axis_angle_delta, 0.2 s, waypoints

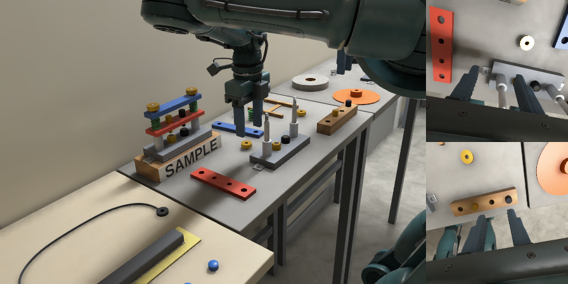R 348 -270 151, 0 0 -100, -1 -100 0, 33. L 416 88 95, 0 0 -100, 0 -100 0, 56. Base. Camera -59 717 456, 61 -65 -45, -75 -66 -7

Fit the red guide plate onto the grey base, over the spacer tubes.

right gripper: 3.4
left position: 2.3 3.4 -1.0; rotation: 0.44 0.88 0.16 0.2
base: -0.1 0.0 0.0
